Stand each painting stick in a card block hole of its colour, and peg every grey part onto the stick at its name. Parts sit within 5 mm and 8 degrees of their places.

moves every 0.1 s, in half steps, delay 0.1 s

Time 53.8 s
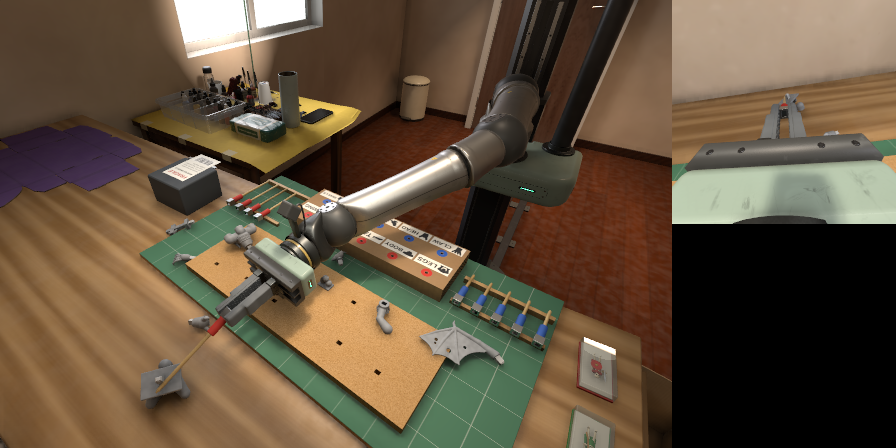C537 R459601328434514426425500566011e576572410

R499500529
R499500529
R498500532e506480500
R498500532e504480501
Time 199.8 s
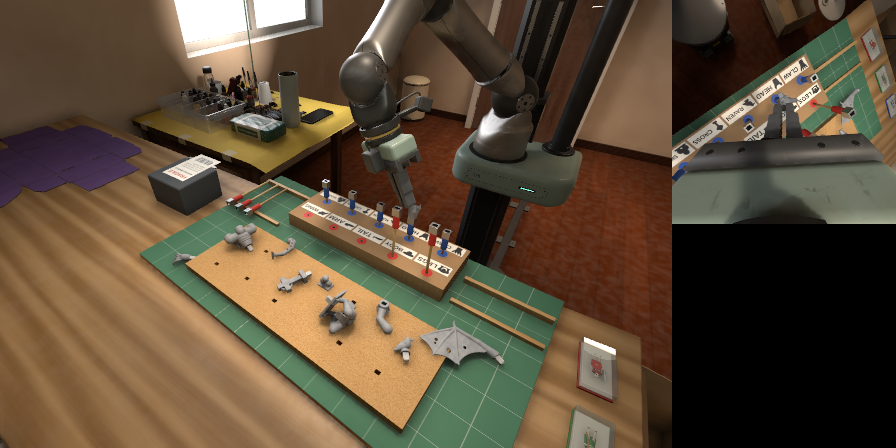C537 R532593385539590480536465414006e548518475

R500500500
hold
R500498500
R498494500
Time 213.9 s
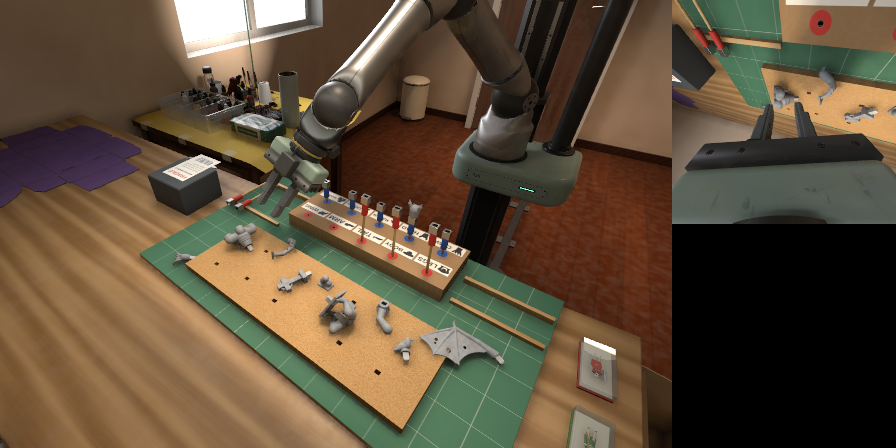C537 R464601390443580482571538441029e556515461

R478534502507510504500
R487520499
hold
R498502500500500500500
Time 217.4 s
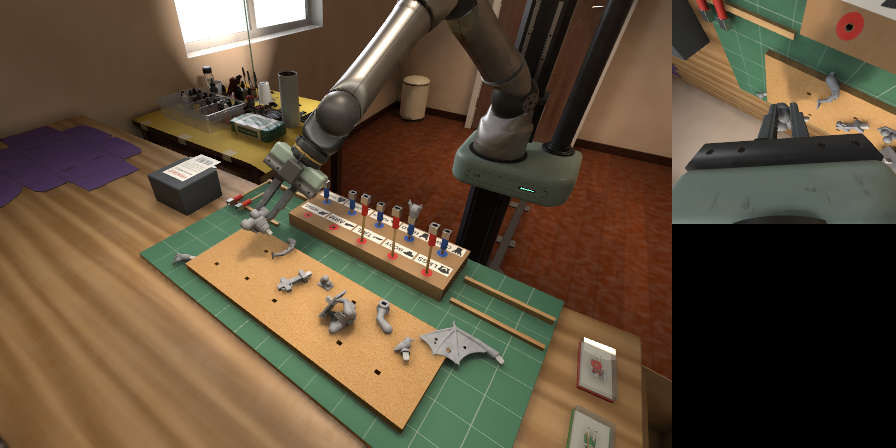C537 R464600387439573470578551464016e556514461

R535482491499466513500
R535480491499466513500
R535480491499466513500
R535480491500466515500
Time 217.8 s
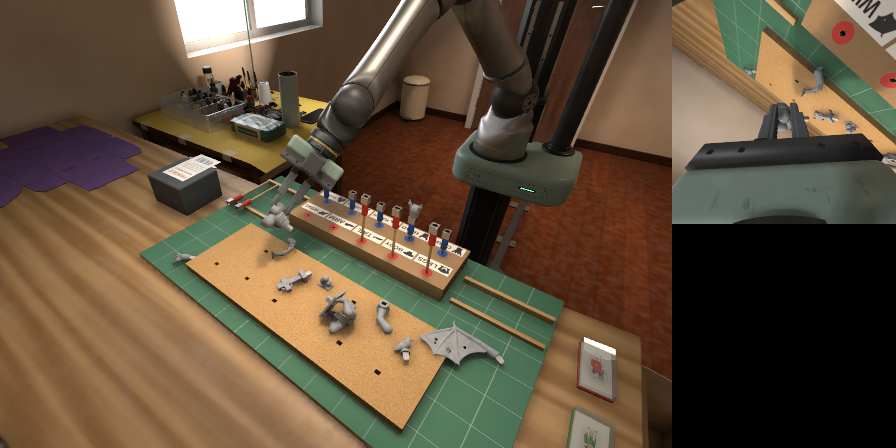C537 R472596385442568455580559486016e560509466

R537480491498466515500
R537480491496468516500
R537480491496468516500
R538478488496468517500
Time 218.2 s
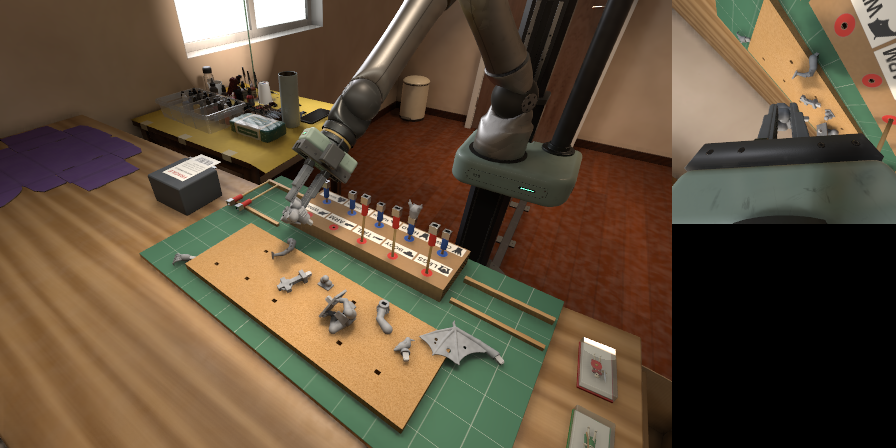C537 R480591383448561440574568505016e565504468

R537480493494468518500
R541478492492468518500
R539478492492470518500
R539478492490472519500
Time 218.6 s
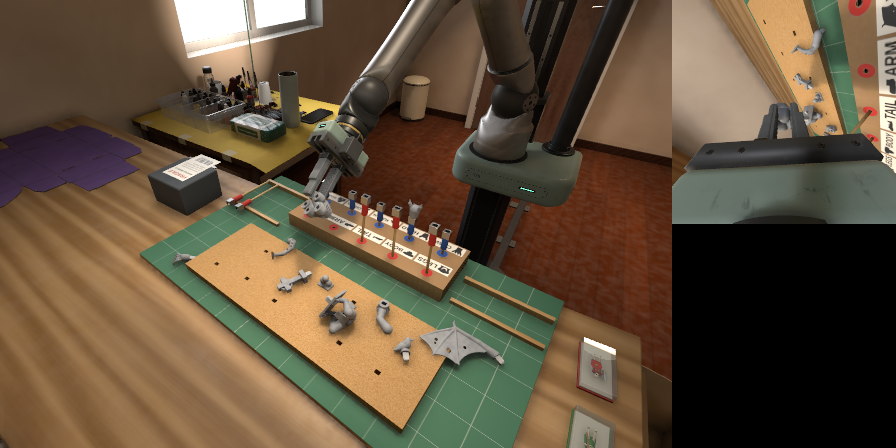C537 R489586381457551426560577519016e570501469

R539478490489472521500
R539478492487472522500
R539476492487474522500
R539476492487476524500
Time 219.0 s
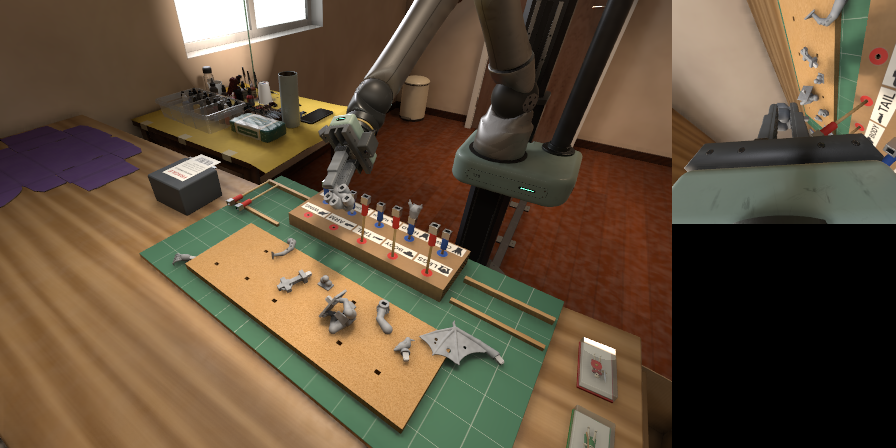C537 R497581379467539414542588523016e571499470

R539476492486476524500
R538476495484478525500
R540476494482480525500
R542476494480480526500
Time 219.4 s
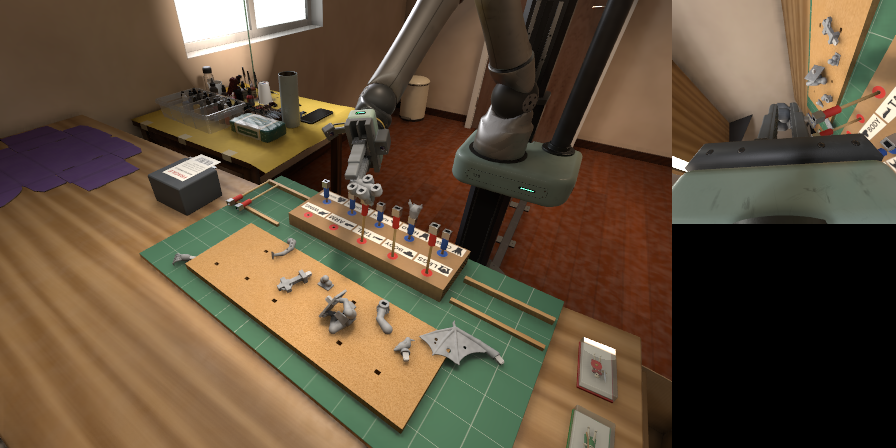C537 R506576377477524406521596519016e571499471

R538476495480482526500
R536480495481484523500
R533486494483488521500
R526500496485492516500
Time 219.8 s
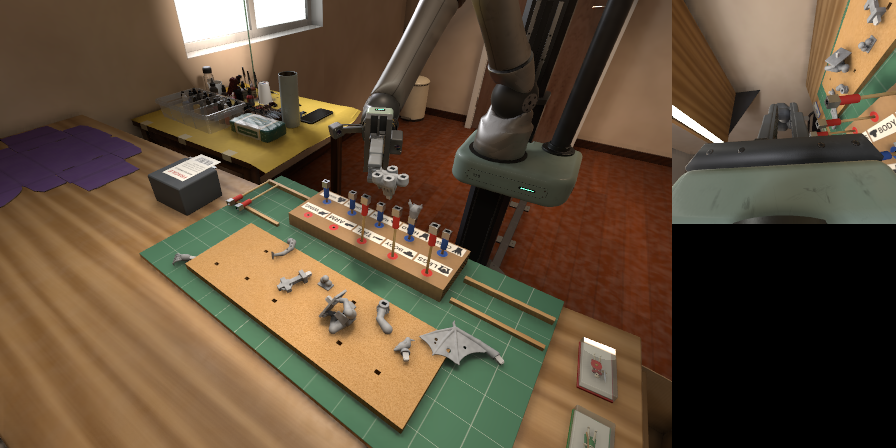C537 R515571376488507401500600507016e570500471

R516512498490494509500
R506516499
R502514500
hold
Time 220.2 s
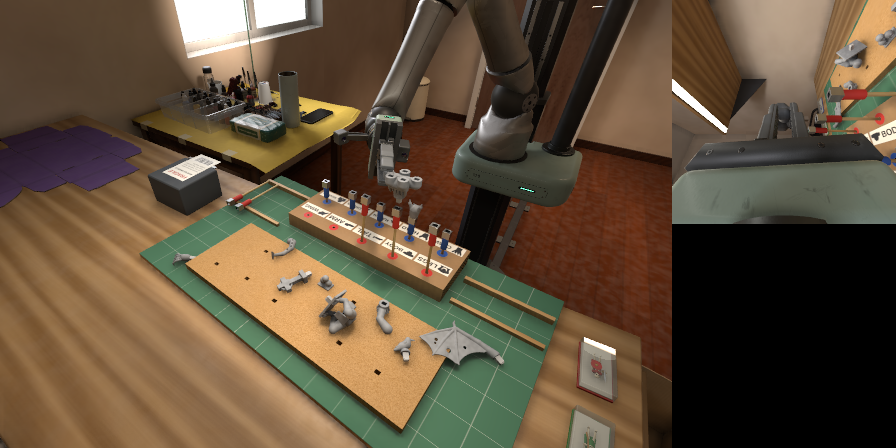C537 R518573375492498400492600499016e567503469

R500502500
R500500500500500502500
hold
hold
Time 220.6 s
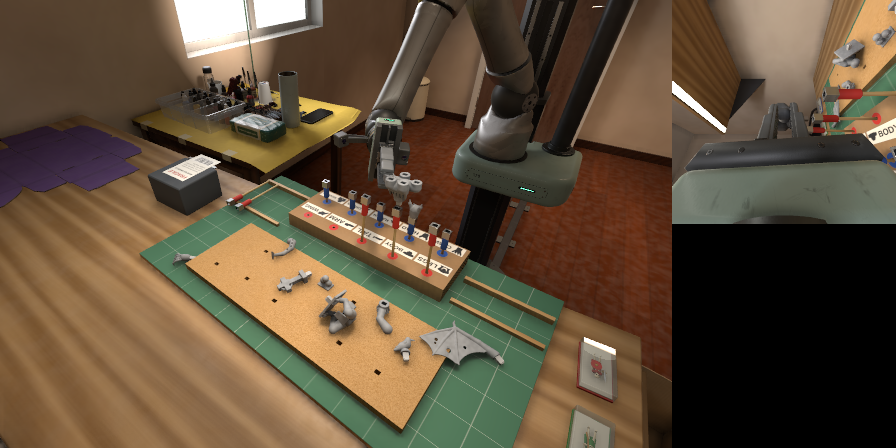C537 R519573375492498400491600499016e566503469

hold
R498504500
R498508500
R498510500
R500510500
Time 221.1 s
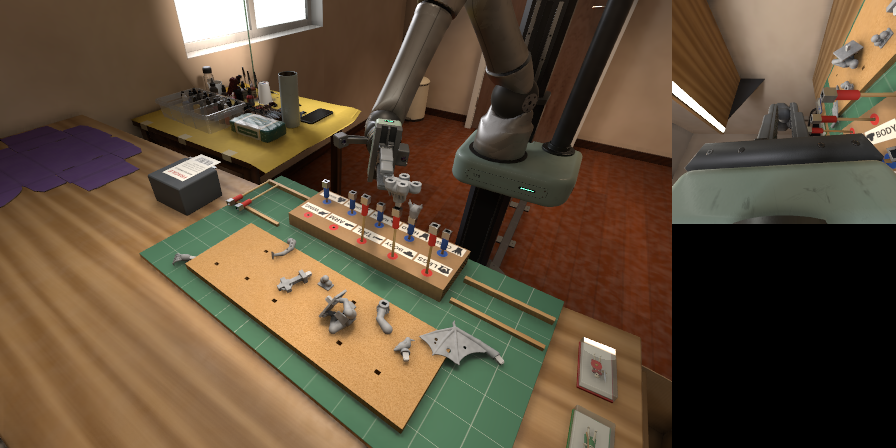C537 R518574375492498400491600499016e566503469

R500512500
R500512500
R500510500
R503506497504500501500
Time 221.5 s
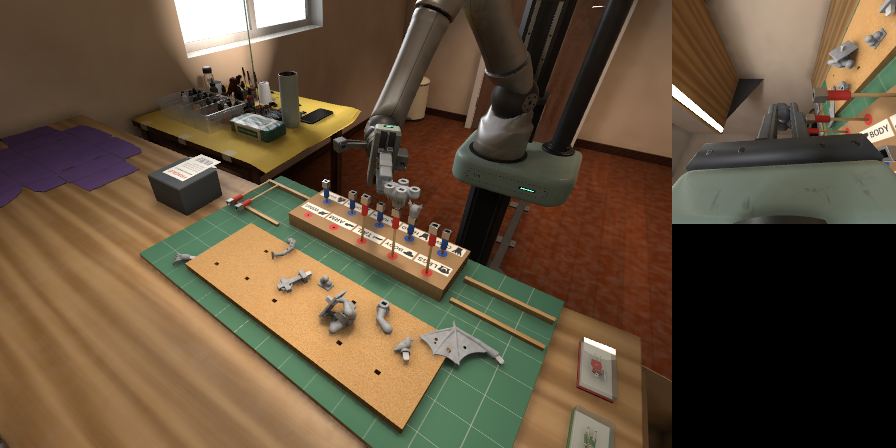C537 R518577375492498400491600499016e564505468

R504504493507502502500
R504502493506502500500
hold
hold
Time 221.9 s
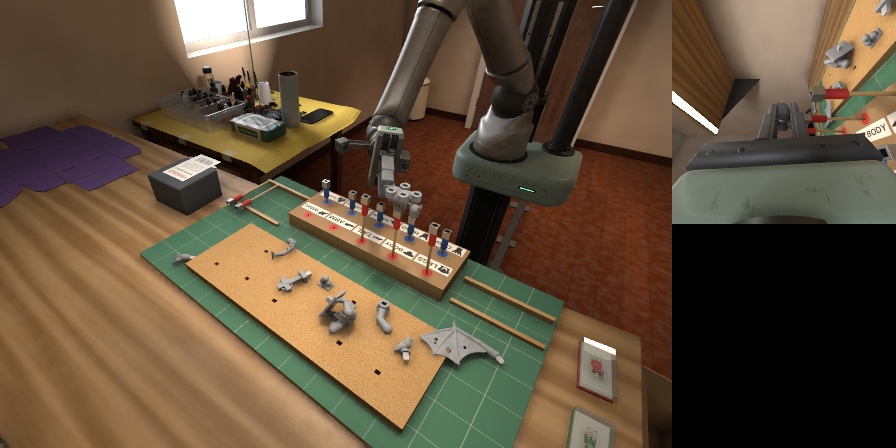C537 R519578374491502400490599503016e565504468

R500502500500500500510
hold
hold
hold
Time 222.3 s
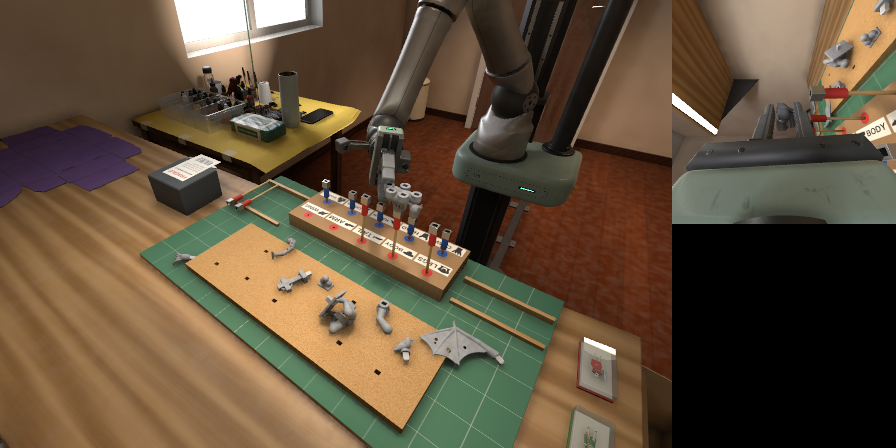C537 R519578374491502400491600503026e565504468

hold
R499498502
R500500508
R502500516
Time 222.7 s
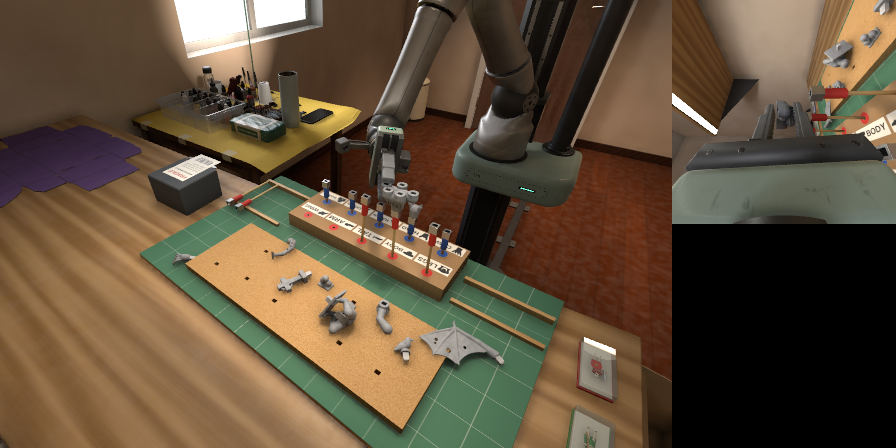C537 R519578374491502400491600503026e565504468

R502500524
R502500524
R501500518
R501500510
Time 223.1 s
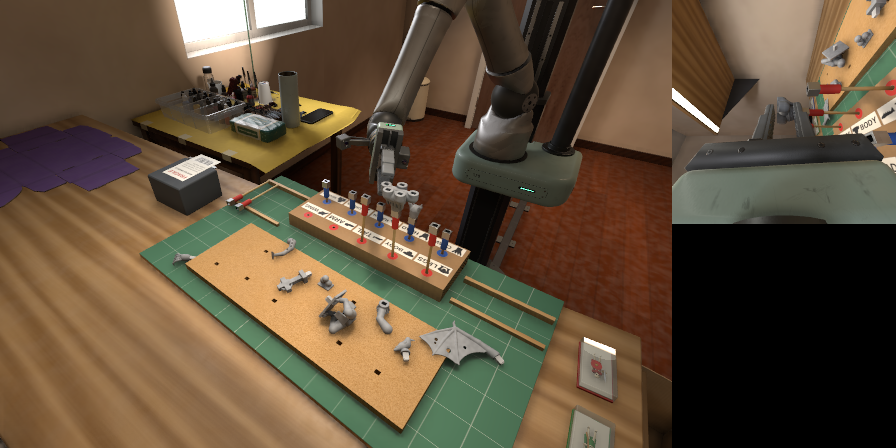C537 R519578379491502400491600503026e566503470

hold
hold
R498498499500500502497
R489496499503504503500
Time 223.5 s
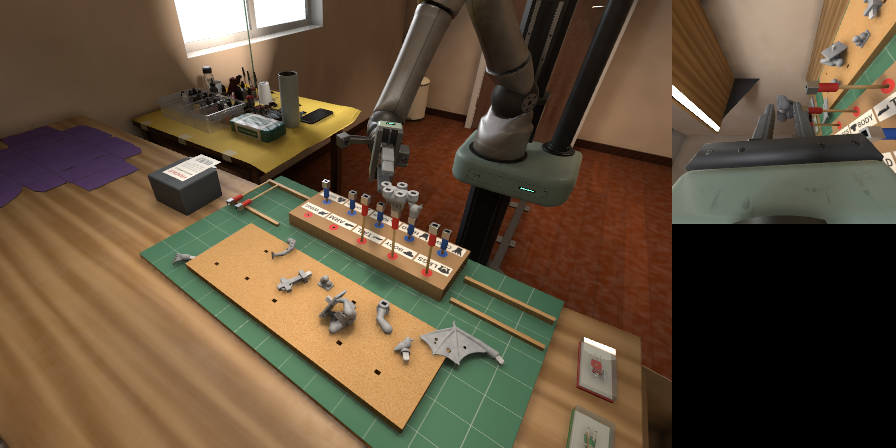C537 R519578380491502400491600503026e566503470

R477496498506508507500
R458494496511512512500
R441494494517518516500
R431496495519522518500
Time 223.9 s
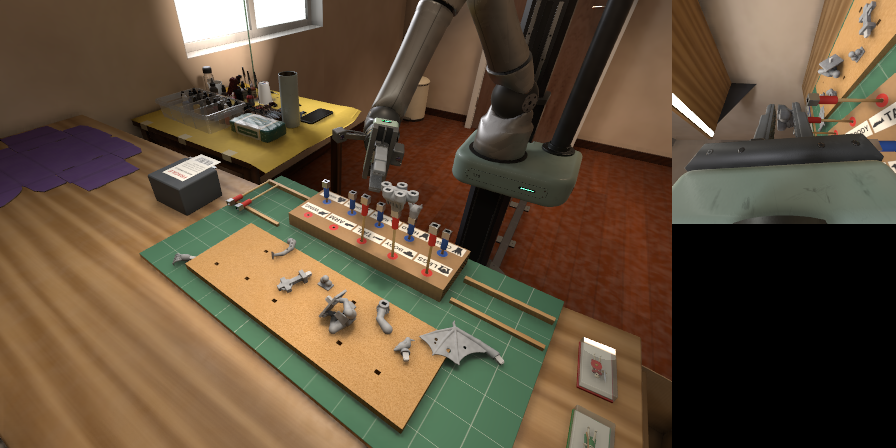C537 R514577380485506401485599508023e568502470

R425500496521522519500
R425504496521520519500
R425508496523520519500
R425514496523522519500
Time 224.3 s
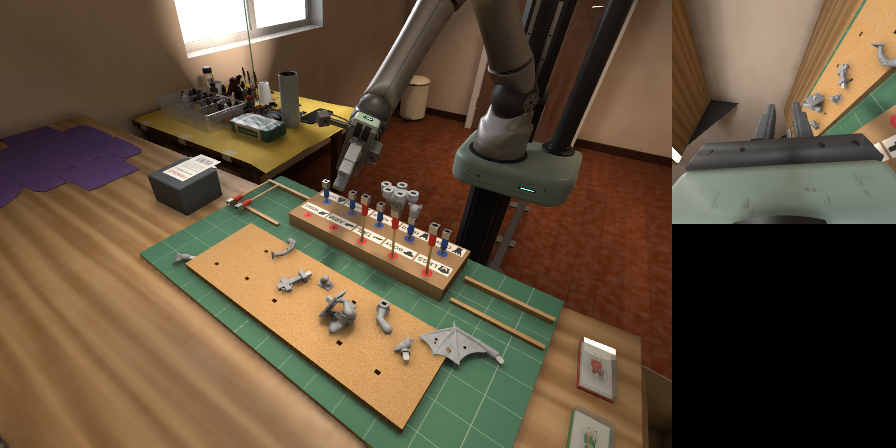C537 R498577379468518407474593527023e569501468

R425518496525522518500
R427522496527520518500
R425522498527518516500
R425528498527518516500
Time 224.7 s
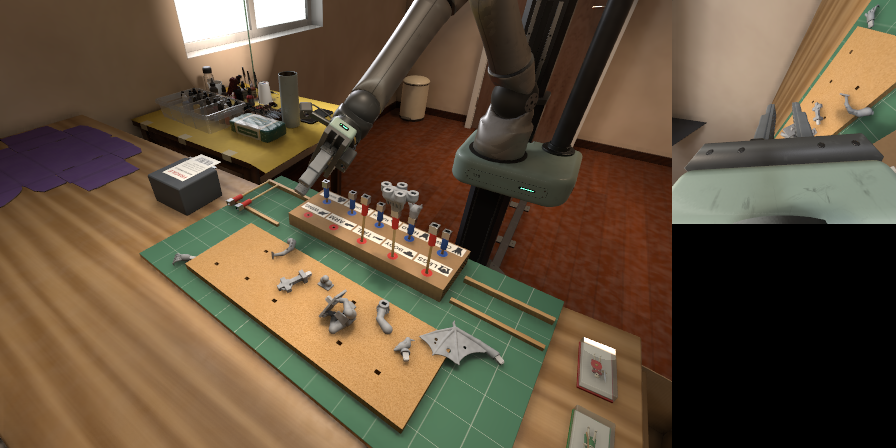C537 R481580378452529418467581548023e568504462

R425530498527518516500
R427534498529518515500
R428538500530516513500
R427542498530516513500
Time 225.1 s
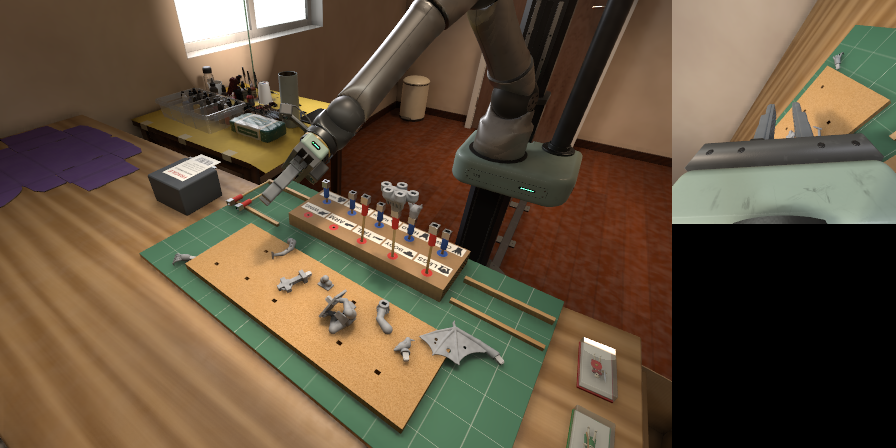C537 R465587378438539432467565568023e565511453

R426546500530516513500
R427548498532516513500
R428552500532516511500
R430556499531514509500
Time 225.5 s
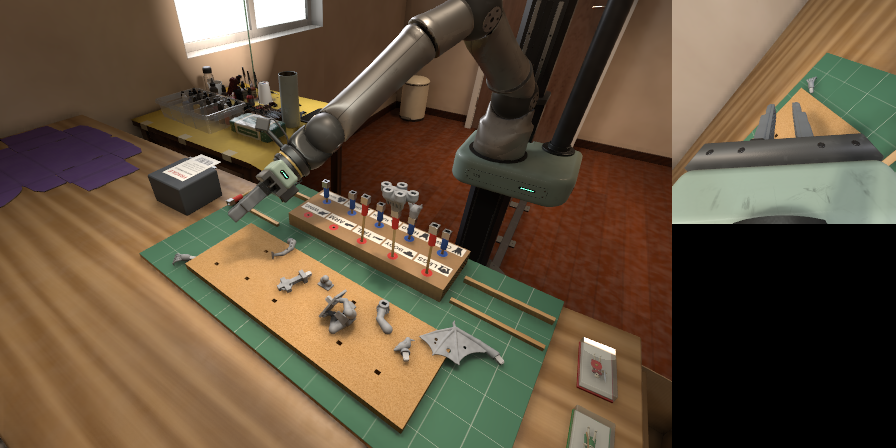C537 R449596378427547450470544585023e562524441

R430560499531514509500
R436556500526512506500
R449548494517508504500
R465530499509504504500
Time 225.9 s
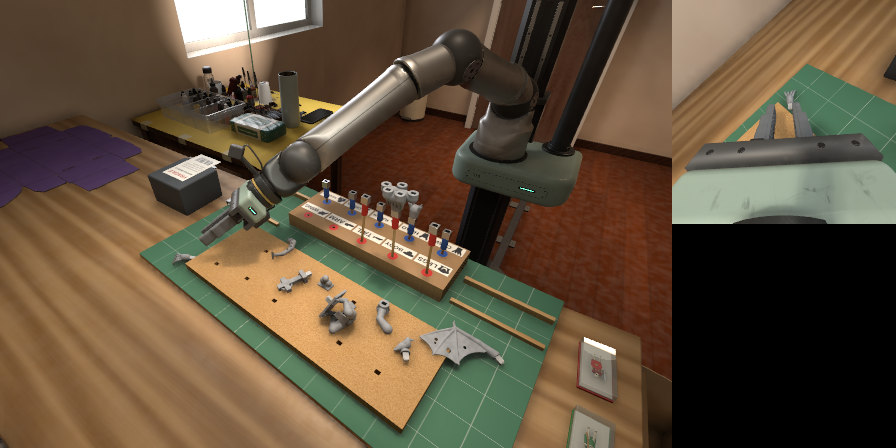C537 R434609377420552469477522595023e554543435

R483516496
R492504500
R496502501
R500500498500500500500
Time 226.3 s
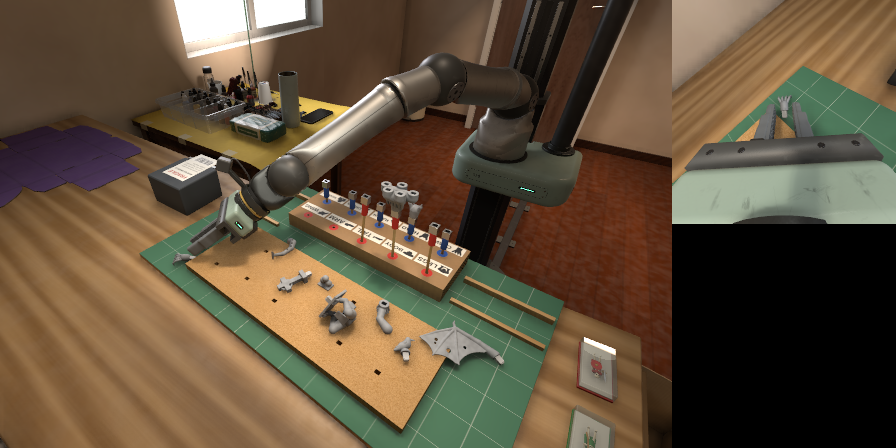C537 R429613377419552473479518596023e550551435

hold
R500500500
hold
R495502497500500498500
R488506495499498496500
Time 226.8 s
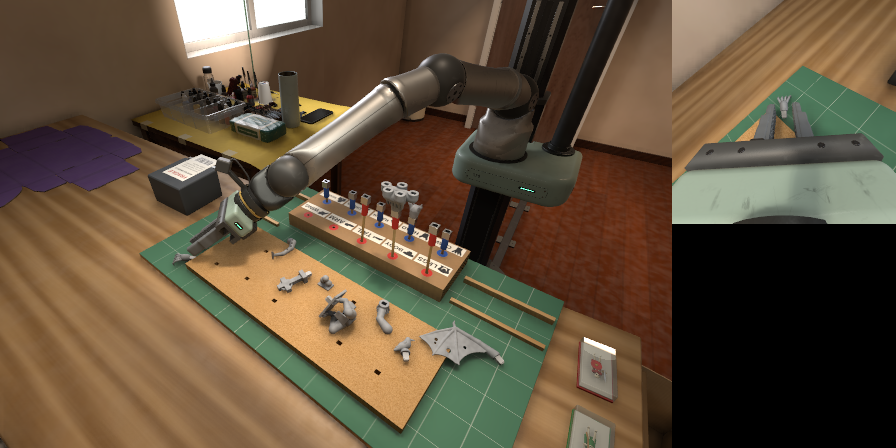C537 R429613377419552473479518596023e550551435

R480512495499498496500
R478514493497500497500
R482512494
R489506497
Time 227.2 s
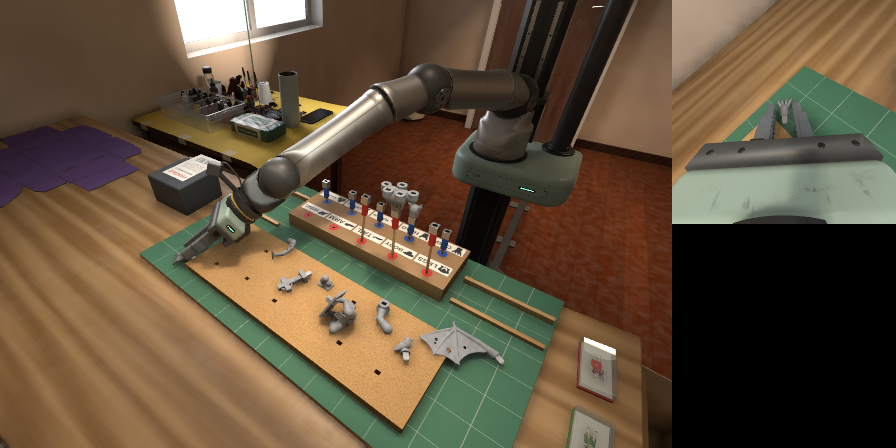C537 R425615375421554472479520596023e544558439

hold
hold
hold
R500500500
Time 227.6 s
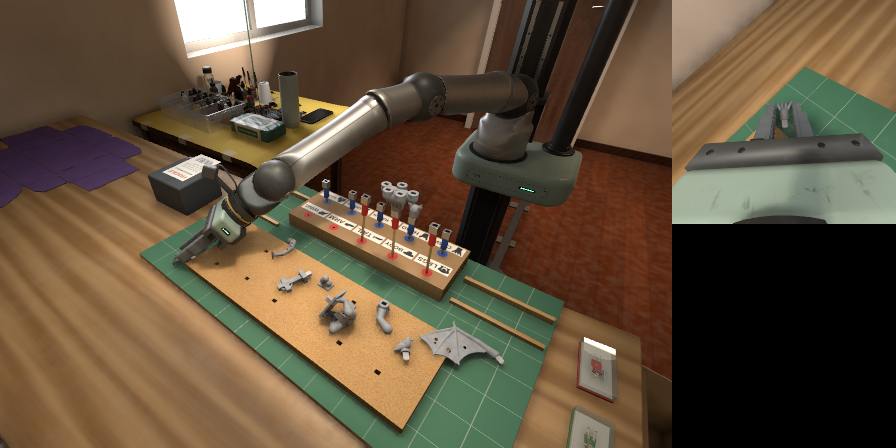C537 R423616375421554471479520596023e543561440

R500500500500500500497
hold
R500500500500500500497
hold
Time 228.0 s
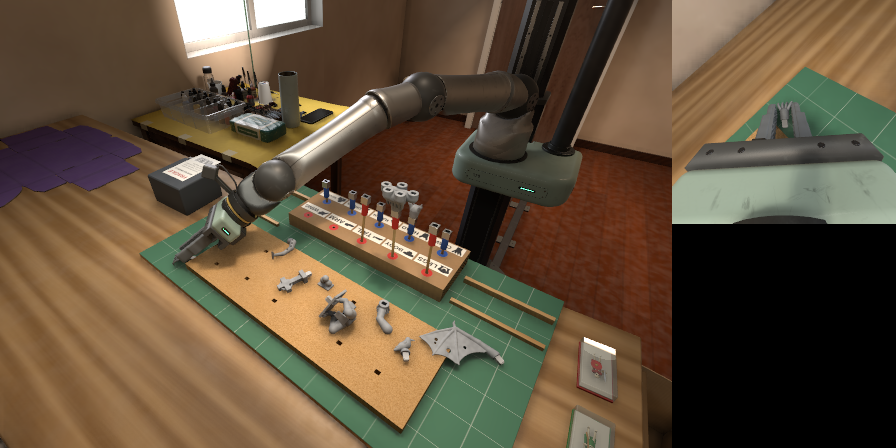C537 R423616375421554471479520596017e543561440

R500500500500500500497
hold
R500500500500500500497
hold
R500500500500500500497
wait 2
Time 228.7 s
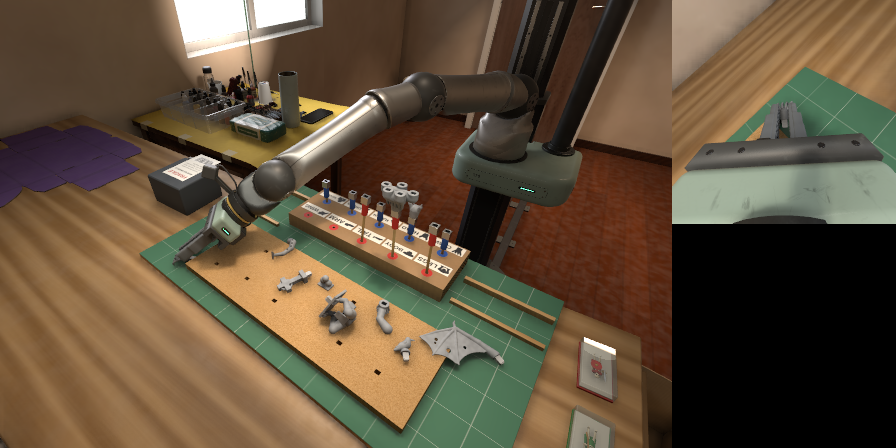C537 R423616375421554471479520596012e543561440

hold
R500494500500500500496
R500484500500498500508
R504472501502496501500
R509466504503494503500
R517472510505486505500
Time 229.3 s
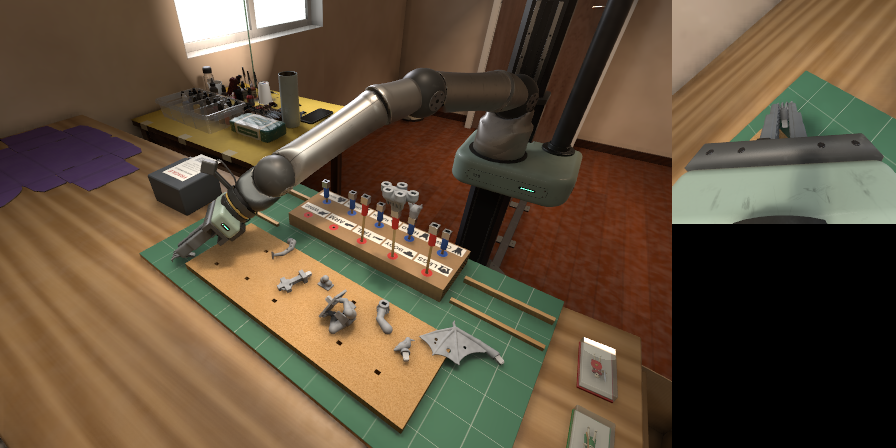C537 R424613375421554471478519596012e543558441

R525480516506476509500
R534488518507470511500
R538494519504468509500
R538498519502466508500
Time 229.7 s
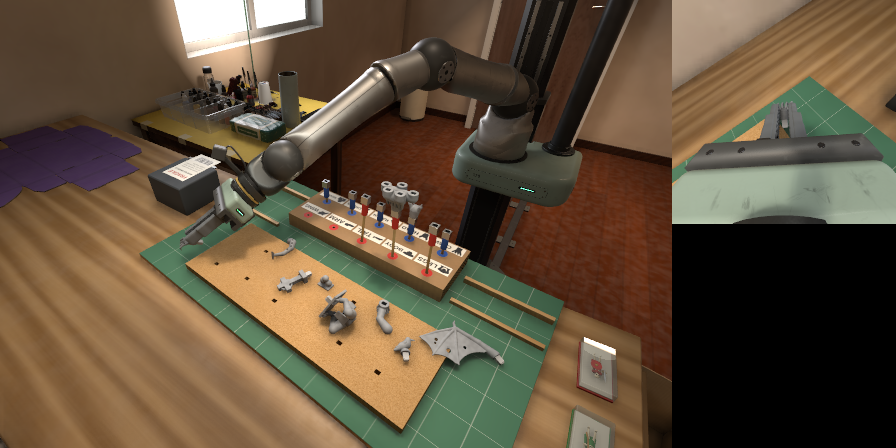C537 R429608378423550460461513591012e546544444

R538498519500464508500
R539498517498464507500e478468569
R539498515497464505500e472478577
R537496515497464503500e468488578
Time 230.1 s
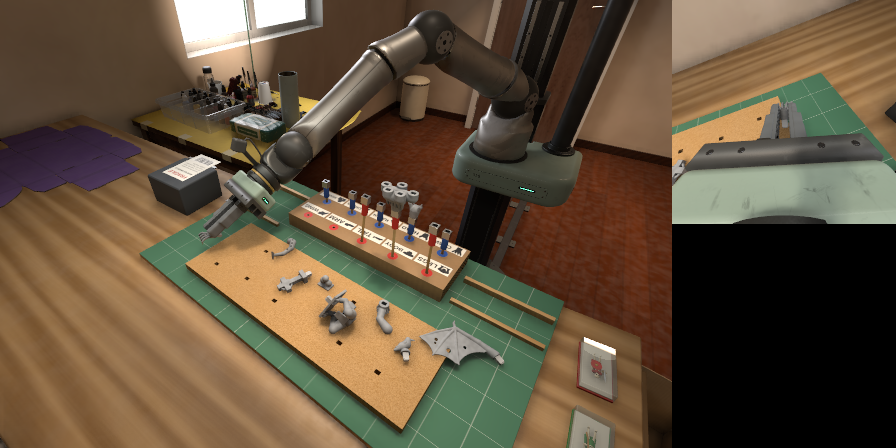C537 R438607382433546442439509578012e545534454

R536496513496462501500
R534496514496462499500
R535498516497464497500
R533500516500464494500
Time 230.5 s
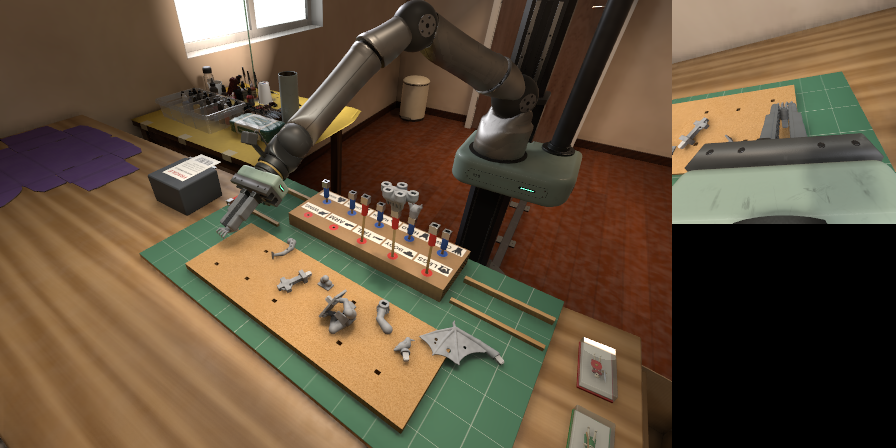C537 R446606385451543424419510558012e540532469

R531500517504464493500
R531506517506468490500
R528508513506472492500
R519516510505480495500
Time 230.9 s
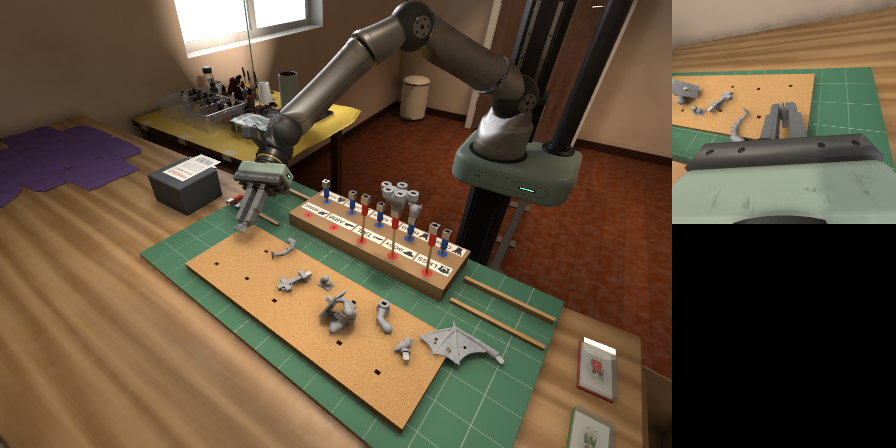C537 R453607389475547415408514536012e539533471

R512522505503488495500
R505522503
R500514502
R498506500
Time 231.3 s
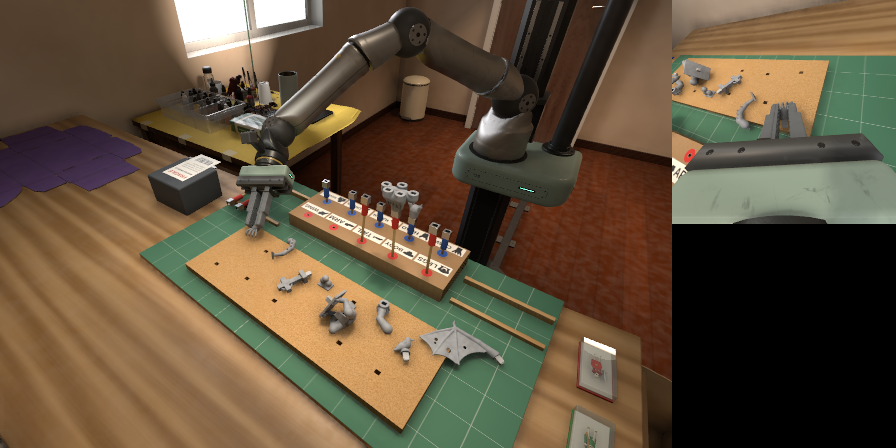C537 R456611390485550415405517526012e537536470

hold
hold
hold
R500502500
R500504502501500498500
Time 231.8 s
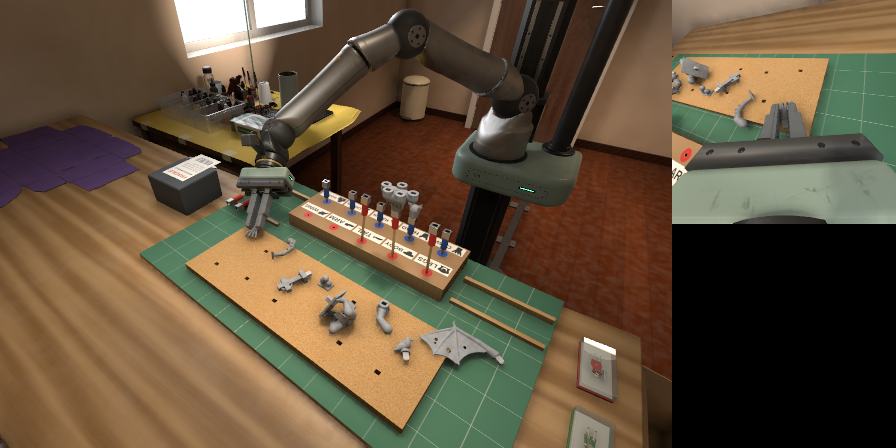C537 R456612390485550415405516526012e537536470

R500506502501500496500
R500504500
R500502500
R500500500500500500511
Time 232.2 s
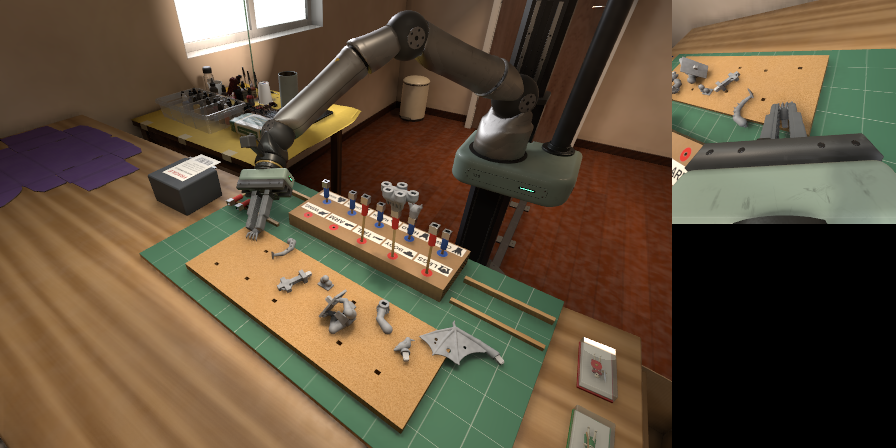C537 R456613391486550415405518526012e537537470

hold
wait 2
R500500502
R500498506
R501494510
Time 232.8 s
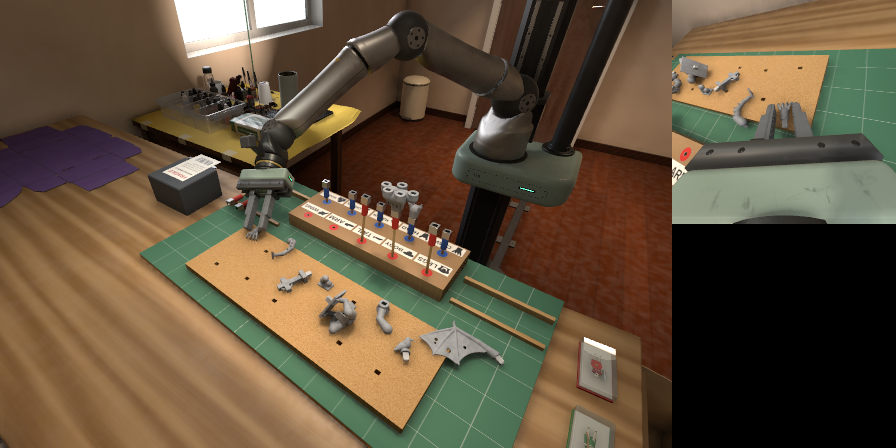C537 R456613391486550415405518526023e537537470

R502488518
R504486524
R503488522
R503492514
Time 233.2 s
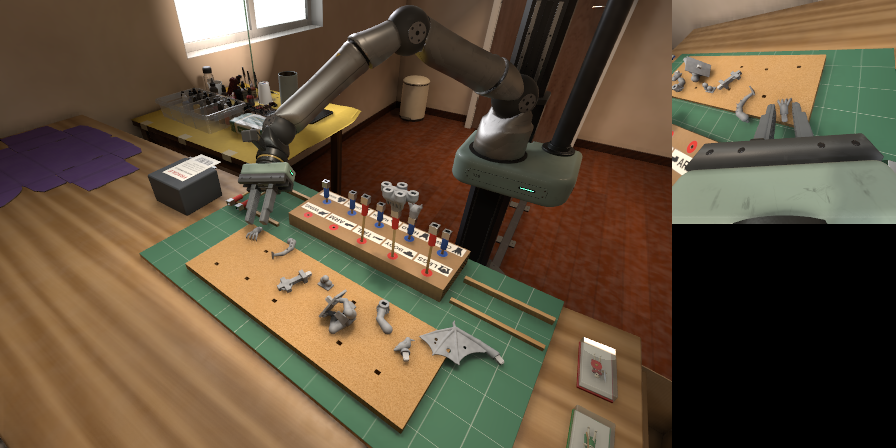C537 R457610395486550415405518526023e537534472

R502496508
hold
hold
hold
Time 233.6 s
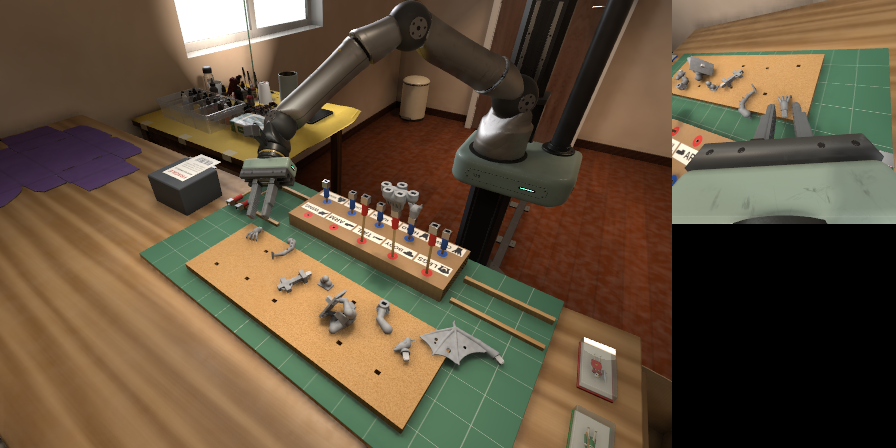C537 R457609397486550415405518526023e538533473

R498500500499506496500
R496500501499512494500
R495498503499518490500
R493498506499526486500
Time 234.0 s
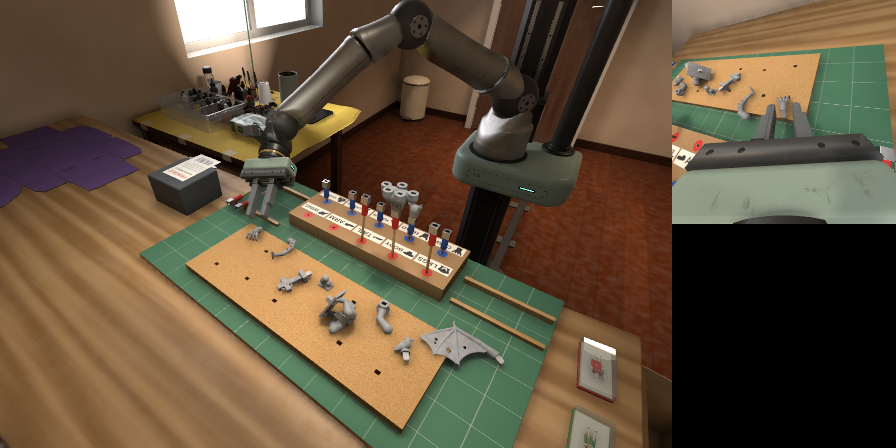C537 R457609397483550415408521532023e538532473

R491500506498532484500
R491500506498532484500
R491498506498532484500e513480503
R491500506498534484500e513480503
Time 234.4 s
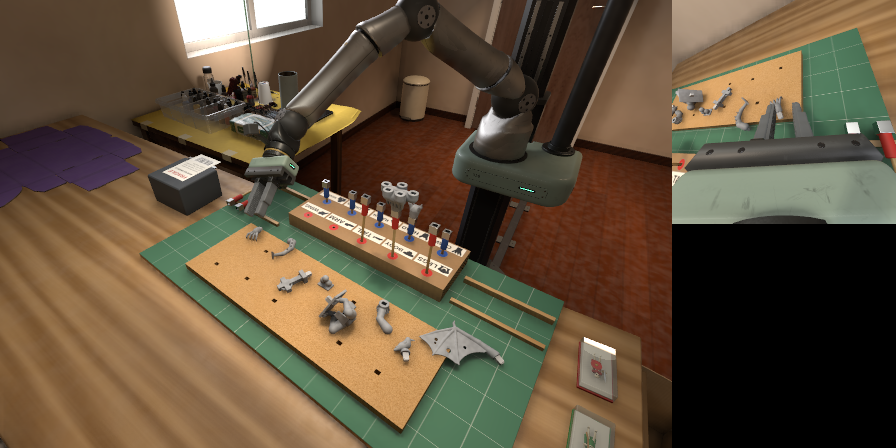C537 R455609398470552420421533552023e541528473

R492498508498534484500
R491500506498532484500
R491498506496532484500
R492500508496534484500
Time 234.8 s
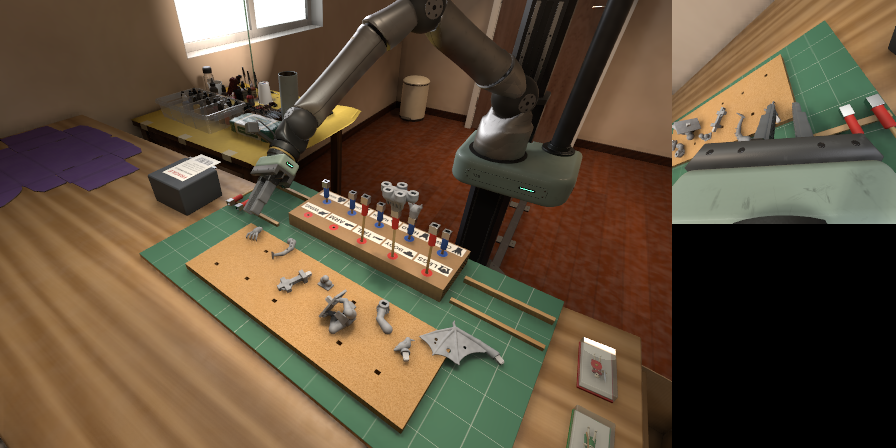C537 R453609400457555428441543568023e544524473

R492500508496534484500
R492500508496534484500
R492500508496534484500
R492498508494532485500
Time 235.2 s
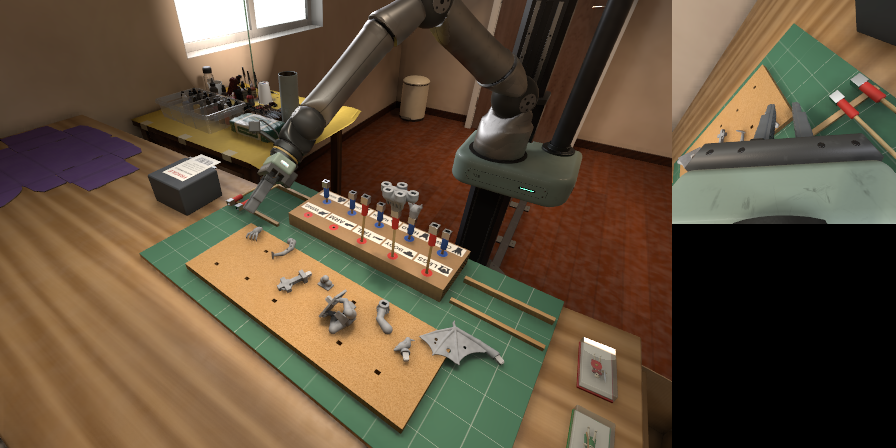C537 R451609402446558439466551579023e547521471

R492498510494532485500
R494498510495534487500
R494498508495534487500
R494500508495534487500
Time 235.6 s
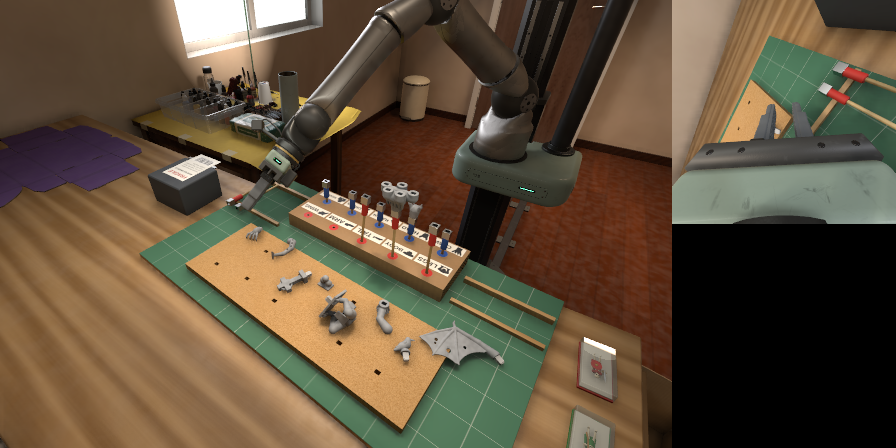C537 R450608404439562451493557582023e549519469

R491502513493534487500
R496500507493534487500
R492500510492534485500
R494498508492532485500
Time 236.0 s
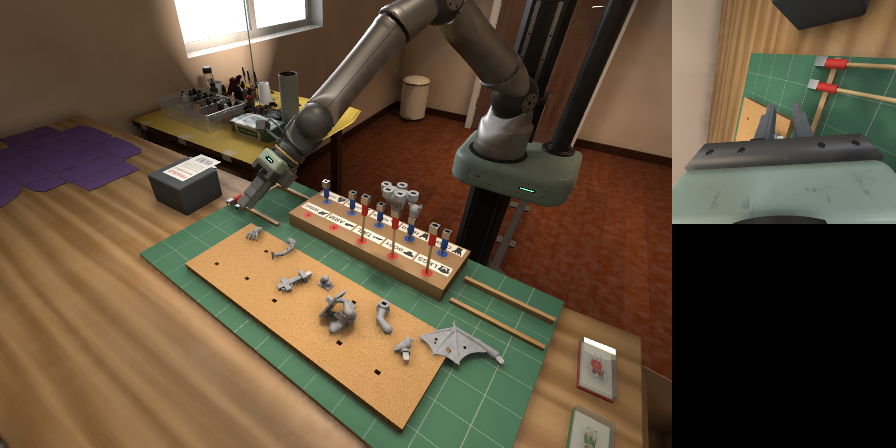C537 R448608406434566464519561577023e551518465

R494500510493534487500
R496500509493534487500
R498500507493532487500
R495500512491534488500
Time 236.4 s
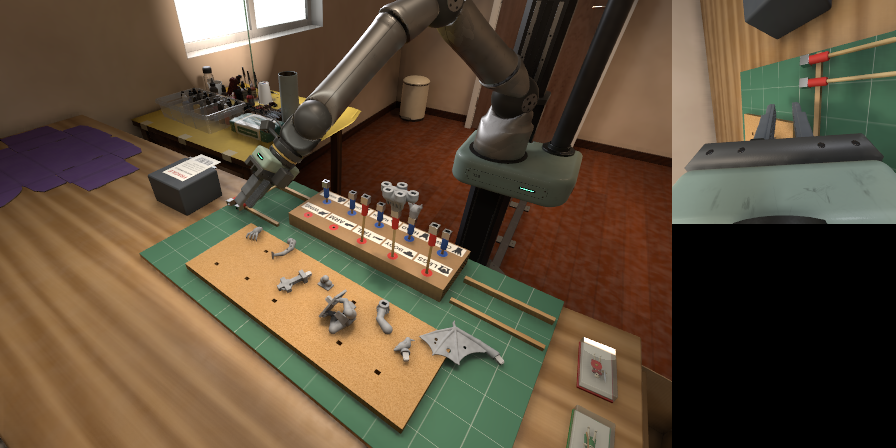C537 R447608408434571477544562565023e551519464

R496500507491534488500
R494498508491534488500
R496500509491532488500
R500500506491532488500
